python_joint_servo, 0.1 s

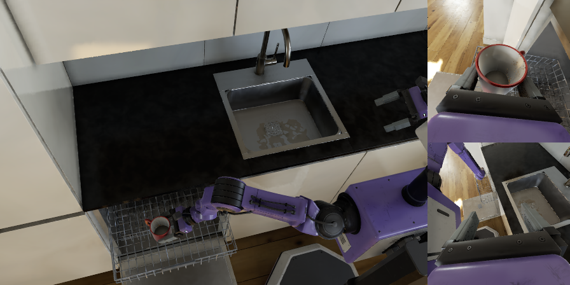R joints 141 71 80 134 123 61 -33, 336 -65 1241, 18 79 -59, 98 -19 5, 94. L joints 126 62 -18 99 16 69 142, 297 717 795, 2 86 -52, 100 -2 0, 78. Torso joints 753. Camera -239 711 2191, 52 -18 -83, -26 -97 4
right.servo_j([2.455, 1.246, 1.389, 2.338, 2.143, 1.072, -0.580])
right.gripper.move(0.094)
left.servo_j([2.203, 1.083, -0.322, 1.721, 0.275, 1.212, 2.481])
left.gripper.move(0.078)
torso.move(0.753)

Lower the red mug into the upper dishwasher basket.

right.servo_j([2.452, 1.251, 1.387, 2.341, 2.142, 1.071, -0.583])
left.servo_j([1.712, 1.125, 0.080, 1.515, 0.236, 1.201, 2.531])
left.gripper.move(0.068)
torso.move(0.754)
